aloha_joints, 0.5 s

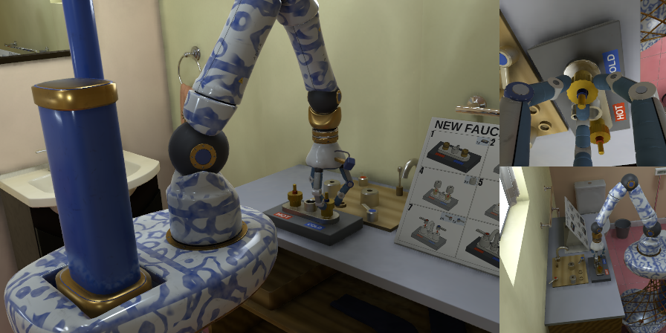R joints 30 23 30 129 -21 33 -117, 408 -20 80, 0 0 -100, -69 72 0, 31, tips 0 -24 146, 21 10 145, -21 12 146. Torso joints 588. Base. Camera -497 -747 539, 64 70 -30, 72 -69 -7
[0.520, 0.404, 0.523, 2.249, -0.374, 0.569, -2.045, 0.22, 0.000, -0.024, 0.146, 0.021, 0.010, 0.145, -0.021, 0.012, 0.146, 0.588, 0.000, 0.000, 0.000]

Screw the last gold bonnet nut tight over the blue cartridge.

[0.270, 0.368, 0.248, 2.249, -0.174, 0.539, -1.087, 0.12, 0.000, -0.004, 0.136, -0.005, -0.001, 0.132, 0.003, -0.002, 0.132, 0.588, 0.000, 0.000, 0.000]
